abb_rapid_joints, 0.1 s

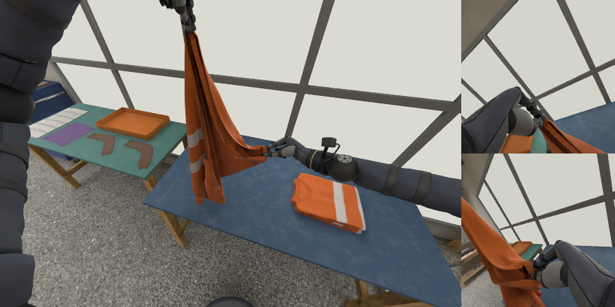R joints 83 60 -101 112 164 3 -16, 551 -86 1271, 3 91 -42, 99 3 14, 0, tips 14 41 125, 23 49 125, 7 51 126, -10 43 56, -22 42 51. L joints 110 33 -59 93 58 -92 52, 598 133 1611, 42 -10 -90, -91 0 -42, 0, tips 13 -42 124, 22 -44 123, 7 -54 125, -10 -43 56, -22 -42 51. Torso joints 936. Base. Head 4 43. Camera 133 5 1652, 73 5 -69, 7 -100 0
T_ROB_R: MoveAbsJ [82.7,59.8,-101.4,111.8,164.1,3.5,-16.0], vmax, fine, tool0;
T_ROB_R: g_MoveTo 0.0;
T_ROB_R: Set_thumb [14.1,41.0,124.9];
T_ROB_R: Set_index [23.4,49.3,125.4];
T_ROB_R: Set_middle [6.8,51.4,125.9];
T_ROB_R: Set_ring [-10.1,43.4,55.7];
T_ROB_R: Set_little [-21.9,42.1,50.6];
T_ROB_L: MoveAbsJ [109.6,32.9,-59.2,93.2,58.4,-92.0,52.4], vmax, fine, tool0;
T_ROB_L: g_MoveTo 0.0;
T_ROB_L: Set_thumb [13.1,-42.3,123.8];
T_ROB_L: Set_index [21.9,-43.8,123.4];
T_ROB_L: Set_middle [7.0,-53.8,125.3];
T_ROB_L: Set_ring [-10.4,-42.6,55.9];
T_ROB_L: Set_little [-21.9,-41.8,50.6];
Set_torso [935.8];
Set_base [0.0,0.0,0.0];
Set_head [4.2,43.3];

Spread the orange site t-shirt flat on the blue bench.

T_ROB_R: MoveAbsJ [101.5,60.6,-117.1,112.4,165.2,2.1,-13.2], vmax, fine, tool0;
T_ROB_R: Set_thumb [19.1,76.6,106.3];
T_ROB_R: Set_index [18.5,32.8,117.3];
T_ROB_R: Set_middle [4.2,34.3,115.9];
T_ROB_R: Set_ring [-10.2,43.7,55.6];
T_ROB_R: Set_little [-21.3,41.4,51.0];
T_ROB_L: MoveAbsJ [107.9,35.2,-58.0,94.7,59.4,-91.0,52.4], vmax, fine, tool0;
T_ROB_L: Set_thumb [19.8,-75.2,106.4];
T_ROB_L: Set_index [18.4,-31.8,117.6];
T_ROB_L: Set_middle [5.2,-37.3,116.6];
T_ROB_L: Set_ring [-10.6,-42.8,55.8];
T_ROB_L: Set_little [-21.4,-41.7,50.5];
